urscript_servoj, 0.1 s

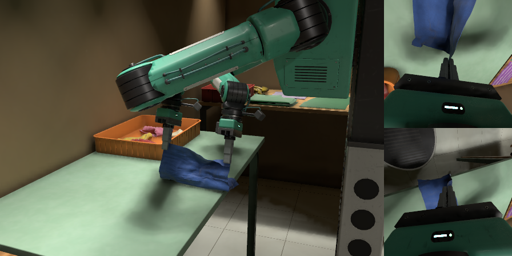R joints 65 6 -106 119 -131 70 120, 277 134 98, 0 33 -94, 1 94 33, 2. L joints 67 27 -92 105 63 -103 -100, 493 122 114, 1 32 -95, 0 95 32, 2. Torso joints 743. Base. Camera -27 1189 489, 36 -90 -26, -93 -37 -1
servoj([1.1276, 0.1003, -1.8576, 2.0738, -2.2834, 1.2235, 2.0943]) # right
rq_move(250) # right
servoj([1.1671, 0.4665, -1.5991, 1.8410, 1.0967, -1.7932, -1.7430]) # left
rq_move(251) # left
set_torso([0.743])
set_base([0.000, 0.000, 0.0000])

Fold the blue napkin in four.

servoj([1.1024, 0.1455, -1.8699, 2.0921, -2.3421, 1.1733, 2.0953]) # right
rq_move(247) # right
servoj([1.2068, 0.4099, -1.6771, 1.8015, 1.1155, -1.7907, -1.7088]) # left
rq_move(247) # left
set_base([0.000, 0.000, -0.0001])
